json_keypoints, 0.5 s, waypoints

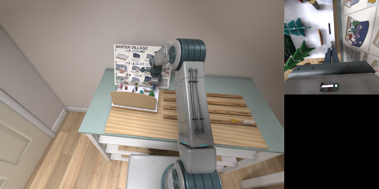R 641 100 861, 0 0 -100, 99 -11 0, 2. Base. Camera 0 154 1543, 64 3 -77, 5 -100 0
{"arm": {"points": [640.8, 100.6, 980.9, 630.2, 101.5, 860.9, 652.5, 98.9, 861.0]}, "base": [0.0, 0.0, 0.000]}

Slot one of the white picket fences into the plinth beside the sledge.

{"arm": {"points": [640.7, 100.7, 974.9, 631.4, 101.4, 854.9, 651.3, 99.1, 855.0]}}
